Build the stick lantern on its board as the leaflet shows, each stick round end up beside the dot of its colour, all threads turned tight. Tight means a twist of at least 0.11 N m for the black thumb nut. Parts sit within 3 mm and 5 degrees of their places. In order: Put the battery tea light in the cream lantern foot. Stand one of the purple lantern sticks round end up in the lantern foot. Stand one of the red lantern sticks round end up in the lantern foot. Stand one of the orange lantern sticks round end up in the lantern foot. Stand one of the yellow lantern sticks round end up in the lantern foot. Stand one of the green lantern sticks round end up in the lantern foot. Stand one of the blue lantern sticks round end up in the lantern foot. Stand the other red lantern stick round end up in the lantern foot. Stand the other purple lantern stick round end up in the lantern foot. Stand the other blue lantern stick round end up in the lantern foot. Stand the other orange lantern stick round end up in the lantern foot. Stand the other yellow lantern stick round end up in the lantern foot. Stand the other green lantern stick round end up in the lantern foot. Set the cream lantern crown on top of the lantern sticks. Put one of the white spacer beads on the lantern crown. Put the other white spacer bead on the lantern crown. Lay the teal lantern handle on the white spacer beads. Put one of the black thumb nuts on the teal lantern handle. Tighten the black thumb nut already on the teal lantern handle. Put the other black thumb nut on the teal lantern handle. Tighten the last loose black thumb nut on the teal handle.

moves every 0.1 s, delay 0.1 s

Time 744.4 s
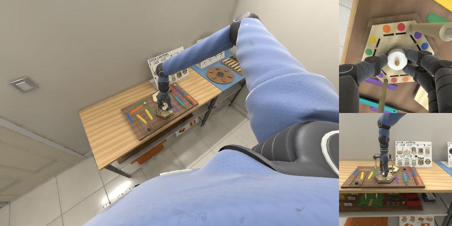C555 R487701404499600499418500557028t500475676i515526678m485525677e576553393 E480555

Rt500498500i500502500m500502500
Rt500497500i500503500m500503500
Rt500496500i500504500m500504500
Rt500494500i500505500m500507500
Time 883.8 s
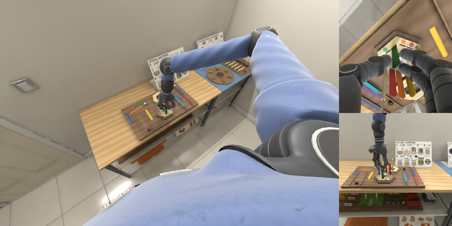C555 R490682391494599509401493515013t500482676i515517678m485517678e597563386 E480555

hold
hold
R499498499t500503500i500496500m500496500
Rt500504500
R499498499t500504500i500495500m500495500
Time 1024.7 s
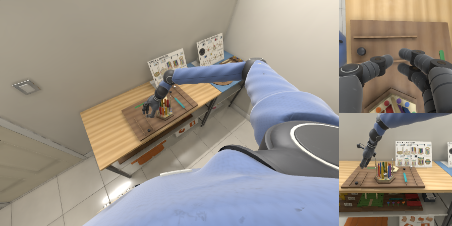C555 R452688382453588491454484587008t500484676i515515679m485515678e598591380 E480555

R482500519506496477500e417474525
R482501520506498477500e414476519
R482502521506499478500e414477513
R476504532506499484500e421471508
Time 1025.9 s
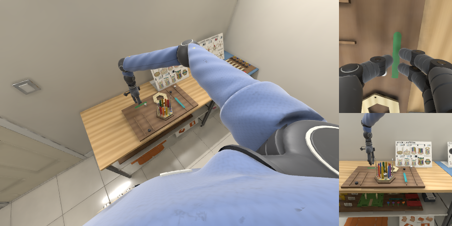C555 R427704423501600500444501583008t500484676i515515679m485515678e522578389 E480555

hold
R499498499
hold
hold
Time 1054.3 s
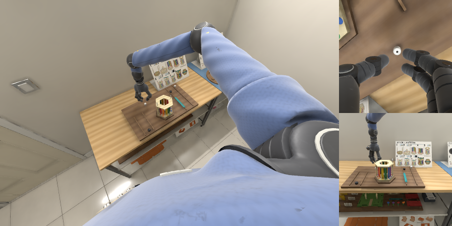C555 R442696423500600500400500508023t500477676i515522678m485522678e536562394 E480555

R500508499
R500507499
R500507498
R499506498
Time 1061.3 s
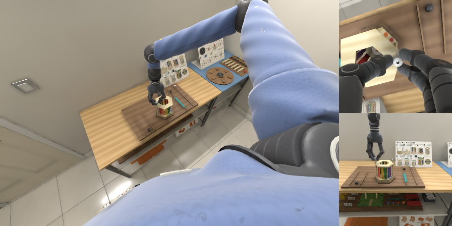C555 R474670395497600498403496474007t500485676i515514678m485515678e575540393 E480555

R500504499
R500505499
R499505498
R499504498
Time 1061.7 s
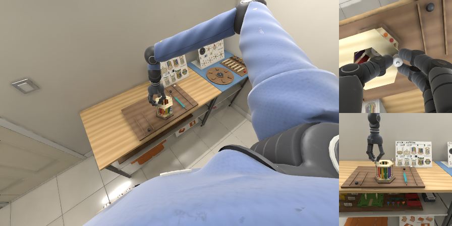C555 R474672395497600498403496474007t500485676i515514678m485515678e575541393 E480555

R500504499
R500504499
hold
R500498499
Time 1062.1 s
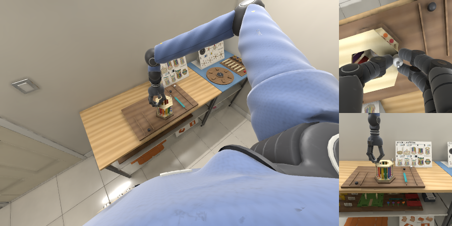C555 R474675395497600498403496474006t500485676i515514678m485514677e574543393 E480555

hold
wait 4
R499499498t500503499i500497500m500498500
Rt500501500i500499500m500499500
Rt500499500i500501500m500501500
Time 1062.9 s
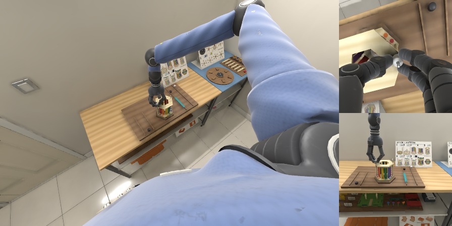C555 R474675395497600498403496474007t500485676i515514678m485515677e574543393 E480555

Rt500497500i500503500m500502500
R499499499t500496500i500504500m500504500
Rt500496500i500505500m500505500
Rt500496500
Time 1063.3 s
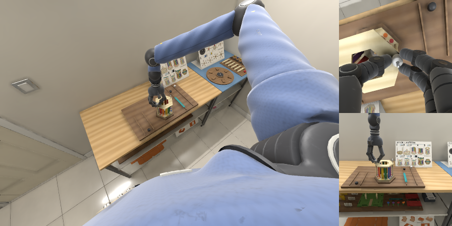C555 R474675395497600498403496474013t500481677i515517678m485517678e574543393 E480555

Rm500502500
Rm500501500
Rt500499500
R499496498
R499489498
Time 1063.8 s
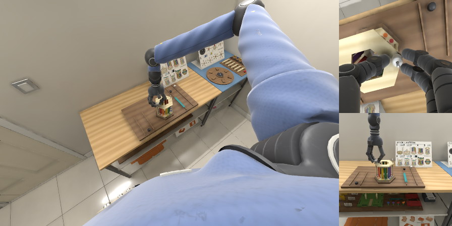C555 R474674395497600498403496474020t500478677i515520678m485520678e574543393 E480555

R501482502500501500500
R506478513500504500500
R510480524499510500500
R514493535498521500500
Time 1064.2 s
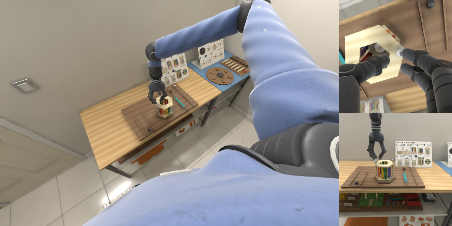C555 R476667399496600498402496479020t500478677i515520678m485520678e577540392 E480555

R517505542498531499500e512511498
R518511542498535499500e510513498
R517511541499536499500t500498500i500502500m500502500e509513499
R517510540499537499500
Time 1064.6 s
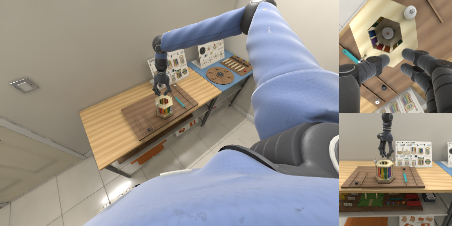C555 R483668417496600495403497525020t500478677i515521678m485521678e582541391 E480555

R517510541499537499500
R518514540498536498500
R517511541498536498500
R517512540498537498500e493517502
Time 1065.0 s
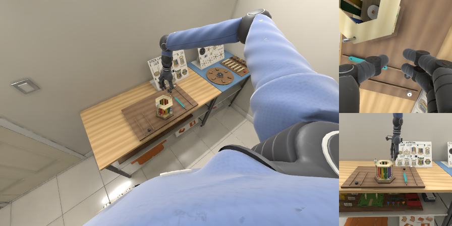C555 R491676436495600494432501573024t500476677i515522678m485522678e584550391 E480555

R517513540499537498500e491516502
R516512540499536498500
R516512540498536498500
R517515539498536498500
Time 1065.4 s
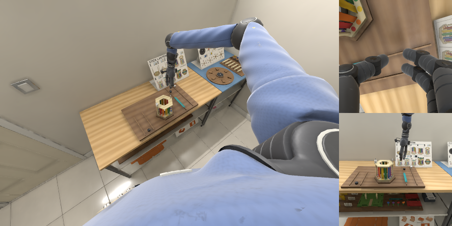C555 R499682454494599492481507598024t500476677i515522678m485522678e581557391 E480555

R516516539498536497500
R516517539498537497500e466523504
R515519537498534497500e459523503
R514522533499527497500e452527501
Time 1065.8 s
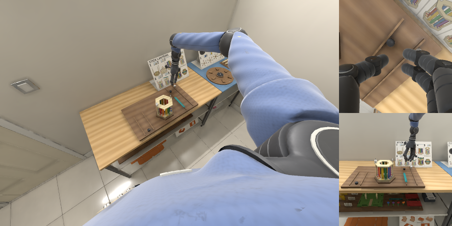C555 R507689471492599490536512592024t500476677i515522678m485522678e571566392 E480555

R511524526500518498500e449526499
R506522515501509498500e456521497
R501516505
R499508499
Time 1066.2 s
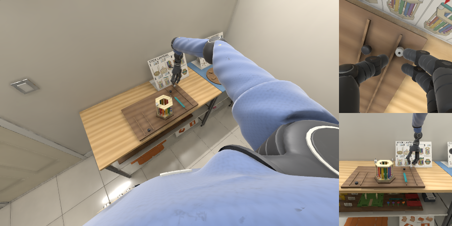C555 R512700481492599489557514581024t500476677i515522678m485522678e554575392 E480555

hold
R500498497501500500500
hold
R499501497
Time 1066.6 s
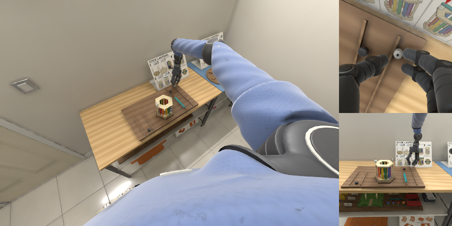C555 R512701482492599490557512581024t500476677i515522678m485522678e552577392 E480555

R498507496
R498512496
R499511497
R499509497
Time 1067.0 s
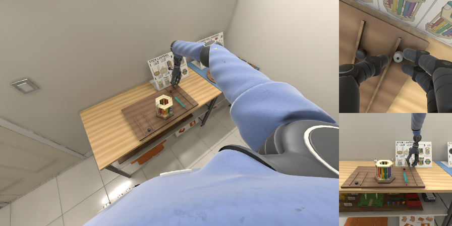C555 R511706481492599490557513581024t500476677i515522678m485522678e550579391 E480555

R500507497
R500505496
hold
hold
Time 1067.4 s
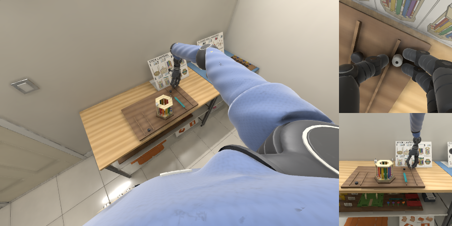C555 R511709482492599490557513581024t500476677i515522678m485522678e546582391 E480555

hold
Rt500505500i500495500m500495500
hold
Rt500505500i500495500
Rt500505500i500495500m500495500
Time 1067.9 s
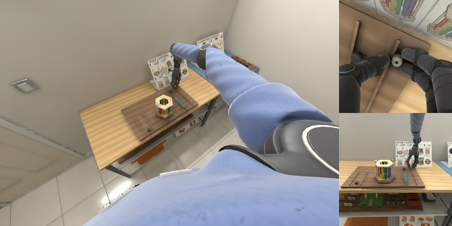C555 R511709482492599490557512581018t500479677i515519678m485519678e546582391 E480555

Rt500505500i500495500m500495500
Rt500505500i500495500
Rt500501500i500494500m500499500
Rt500503499i500498499m500498499
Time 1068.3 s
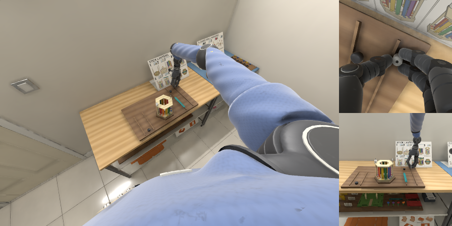C555 R511709482492599490557512581009t500484677i515515679m485515678e546582391 E480555

Rt500506497i500496498m500496498
Rt500505498i500498498m500497499
Rm500498499
R500495496
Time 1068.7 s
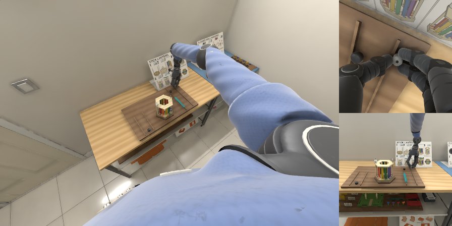C555 R511709482492599490557512581007t500484677i515514678m485514678e546582391 E480555

R501490496
R501485496
R500484495m500497499
R500489495i500496498
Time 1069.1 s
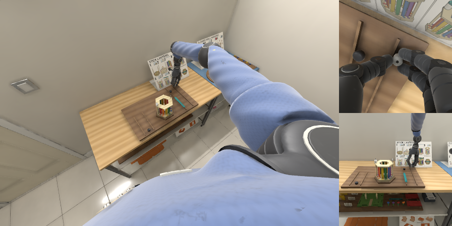C555 R511706482492599491557512581007t500485677i515514678m485515678e549580391 E480555

hold
Rt500504498
Ri500497499
hold
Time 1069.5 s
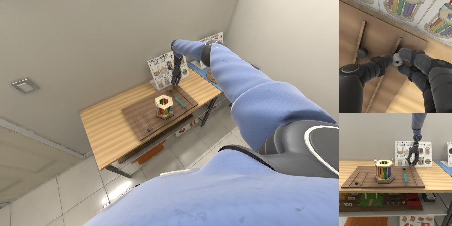C555 R511704482492599491557512581007t500485677i515514678m485515678e551578392 E480555

hold
R501498495
Rt500505498i500496499
Rm500496499
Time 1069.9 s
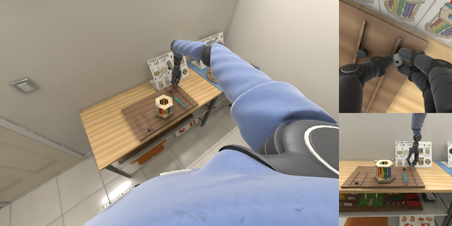C555 R511704481492599490557512581007t500485676i515514678m485515678e552578392 E480555

R500498496
hold
R500498497
R500494495
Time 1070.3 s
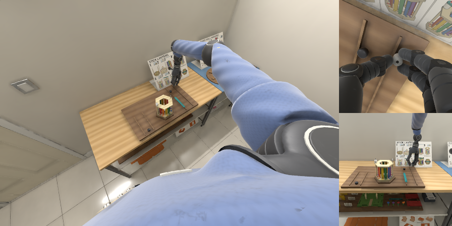C555 R511704481492599490557512581007t500485676i515514678m485515678e552578392 E480555

R499486490500499500500
R498479482500495500500
R496475472501490500500
R495474465501486500500
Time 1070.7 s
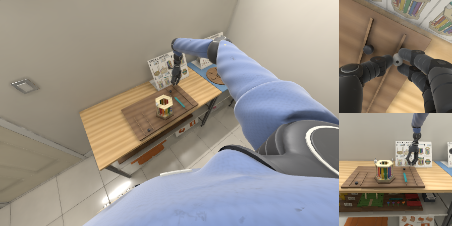C555 R511699477493599491555512583007t500485676i515514678m485514678e561574392 E480555

R493471459501482500500
R491469451501477500500
R491467447500475500500
R491468446500474500500e523478497
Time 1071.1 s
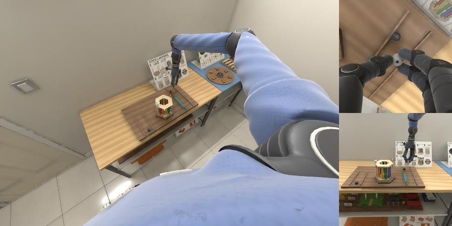C555 R508686461496600493530508595007t500485676i515514678m485514678e581565390 E480555

R490468446500474500500e519477497
R491468445499474499500e515481497
R491469444498474499500e511484498
R491469445499475499500e509482499
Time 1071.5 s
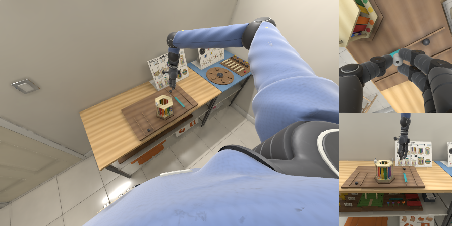C555 R504673438499600494492505600007t500485676i515514678m485514678e592554388 E480555

R491473450499478499500e503473499
R492479456498484499500e494461501
R494491467498491499500e493468501
R496501482e494485501
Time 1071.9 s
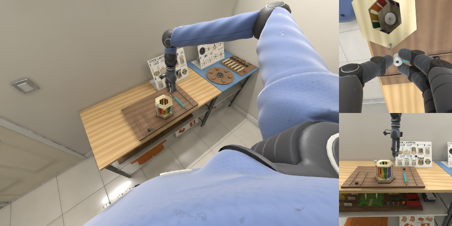C555 R500662416502600495461505592007t500485676i515514678m485514678e595542387 E480555

R499506492498499500500e495498501
hold
R499499499
hold
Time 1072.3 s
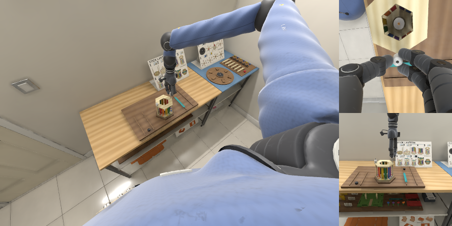C555 R500663412503600494458507590007t500485676i515514678m485514678e593537387 E480555

hold
hold
hold
R498499501
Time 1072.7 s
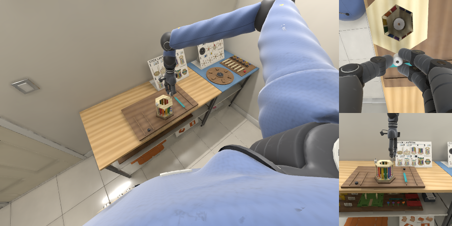C555 R500663412502600494458507590007t500485676i515514678m485514678e593537388 E480555

hold
hold
hold
hold
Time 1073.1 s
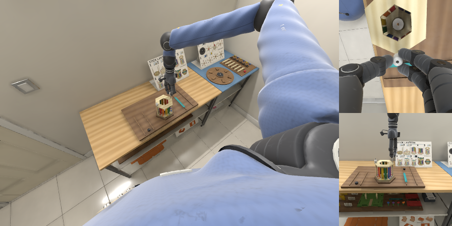C555 R499663412502600494458507590007t500485676i515514678m485514678e593537388 E480555

R500499499502500500500
R500500499
R499502499
R499504499
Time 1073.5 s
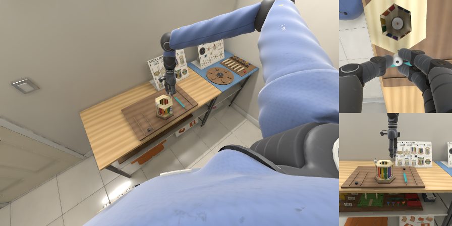C555 R499664412502600495458505591007t500485676i515514678m485514678e593538388 E480555

R499504499
R499504498
R500504498
R500505498
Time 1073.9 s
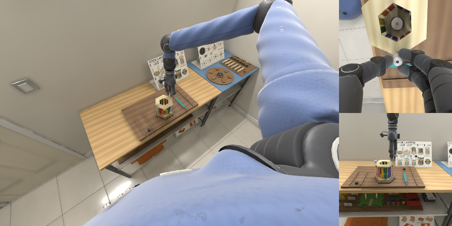C555 R499666412502600495458505591007t500485676i515514678m485514678e593539388 E480555

R499504498
R499504498
R500504499
R500504499
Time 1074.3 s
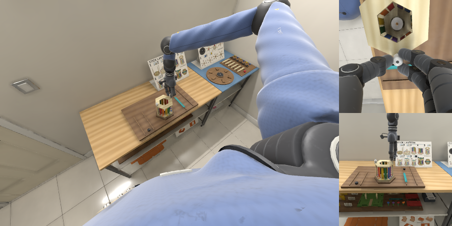C555 R499669412502600495458505591007t500485676i515514678m485515678e592541388 E480555

R499504498
R499504498
R500504499
R500505499
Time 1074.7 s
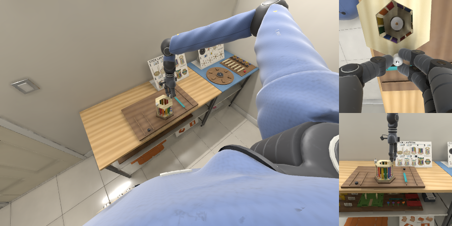C555 R499671412502600495458505591007t500485676i515514678m485515678e592542388 E480555

R499505498
R499504498e497501501
R499503499e499501500
hold
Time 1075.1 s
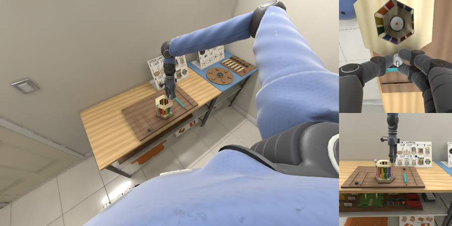C555 R499674412502600495458505591007t500485676i515514678m485515678e591544388 E480555

R500499499
R499497499
Rt500504499m500495498
hold
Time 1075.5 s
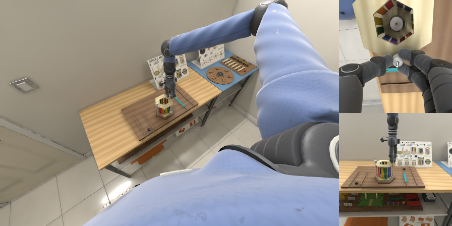C555 R499673412502600495458505591007t500485676i515514678m485515678e591542388 E480555

hold
hold
hold
Rt500502499i500498499m500498499
Rt500499500i500501500m500501500
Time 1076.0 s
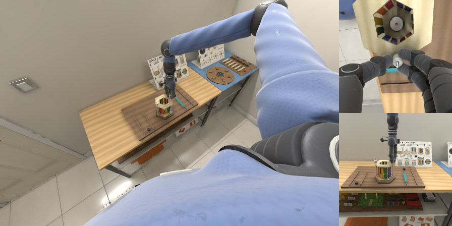C555 R499673412502600495458505591007t500485676i515514678m485514678e591542388 E480555

Rt500498500i500502500m500502500
Rt500497500i500503500m500503500
Rt500496500i500504500m500504500
Rt500496500i500505500m500505500
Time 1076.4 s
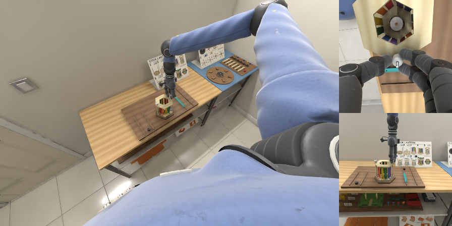C555 R499673412502600495458505591012t500482676i515516678m485517678e591542388 E480555

Rt500496500m500503500
hold
hold
hold
R500493498
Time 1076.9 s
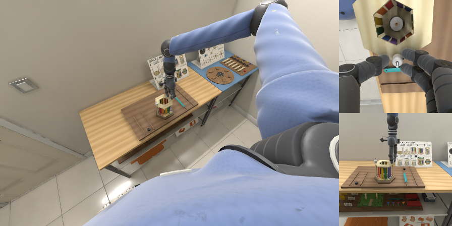C555 R499673412502600495458505591020t500478677i515521678m485520678e591542388 E480555

R500485498
R504481502501495500500
R511481508501488501500
R518492513500477501500e511484495
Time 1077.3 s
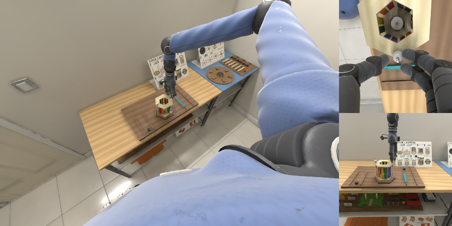C555 R500668413502600496455505589020t500477677i515521678m485520678e593539388 E480555

R521507515500466502500e505489497
R520517516500460502500e505497498
R520521516501459502500e507504498
R520523514501459502500t500505500i500495500m500495500e504507499
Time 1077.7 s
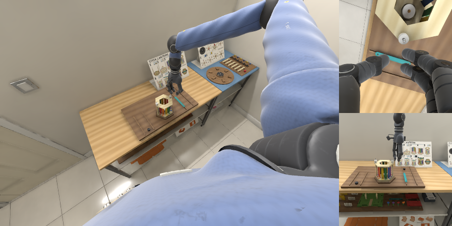C555 R508670420501600497420503559020t500477677i515521678m485520678e597534386 E480555

R518524513501457502500e501505500
R515527511502456501500t500505500i500495500m500495500e499506501
R513530509502456501500t500502500i500498500m500499500e497509502
R510530507502459501500t500504499i500496499m500497499e498516502
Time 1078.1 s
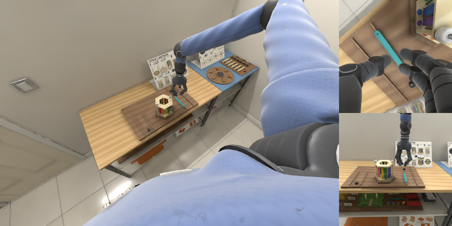C555 R516682426501600499400501498012t500482676i515516678m485516678e597536386 E480555

R506530504502463501500t500501500i500499500m500499500e506531500
R503529501501472501500t500503499i500497499m500497499e510540499
R502525499501485501500t500500501i500501500m500500501e508537498
R500517499e505527498
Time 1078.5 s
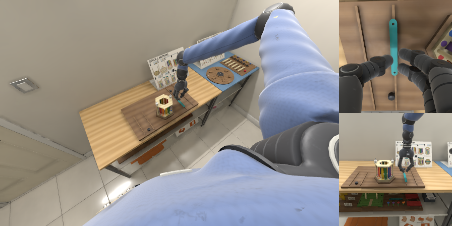C555 R520696429500600500415500447007t500484676i515514678m485514678e599547386 E480555

R499507498i500501501e502514499
Re500506500
hold
hold
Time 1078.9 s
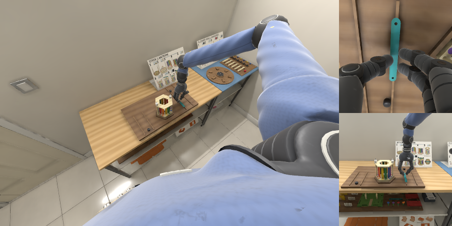C555 R520701429499600501418500443008t500484677i515515678m485515679e600554385 E480555

hold
hold
R500499499
hold
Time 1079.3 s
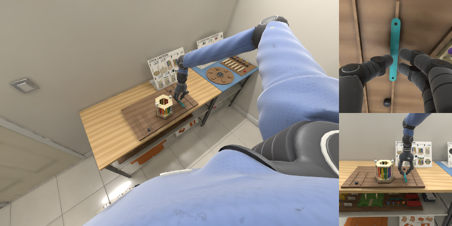C555 R520701429499600501418500443008t500484677i515515678m485515679e600554385 E480555

R500498499
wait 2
R500506499
R500513499
R500513499
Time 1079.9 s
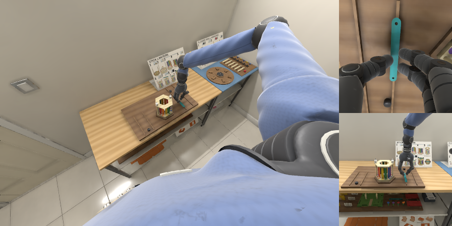C555 R520703429499600501417500443008t500484677i515515678m485515679e600555385 E480555

R499508500
R499504499
hold
hold
